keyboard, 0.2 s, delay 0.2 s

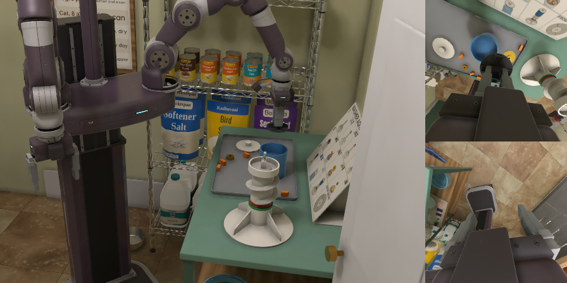R -385 695 1121, 0 100 0, -84 0 -55, 94. L 247 725 1586, 1 100 1, 7 1 -100, 22. Base. Camera 968, 1 46 89, 100 -3 0

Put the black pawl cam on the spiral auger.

L> a10 r22 s39 e2 x22
